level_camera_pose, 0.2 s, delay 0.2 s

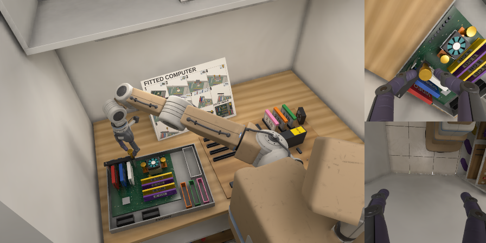R 700 626 68, 0 100 0, -29 0 96, 126, tips 0 -74 146, 0 74 147. L -294 869 662, 0 100 1, 82 1 -57, 30, tips 0 23 146, 0 -23 147. Base. Camera 1006, -6 73 68, 100 9 0
R675657267500600500471500596126t500500500i500500500 L426717416500600501582501443030t500500500i500500500 B500500500

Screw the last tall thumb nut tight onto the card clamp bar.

L426717416500600501582501443004t500486497i500520494
